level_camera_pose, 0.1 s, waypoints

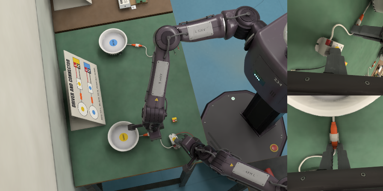R 17 1722 478, 8 100 1, -24 1 97, 8. L 116 1700 431, -54 70 47, -53 -71 46, 0. Base. Camera 1735, -2 93 35, 100 2 0
R504931369508600501476501597008 L529925358446570547447429546000 B500500500

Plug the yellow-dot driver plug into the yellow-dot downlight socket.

R504931369507600501477501597024 L529925358447570547447429547000
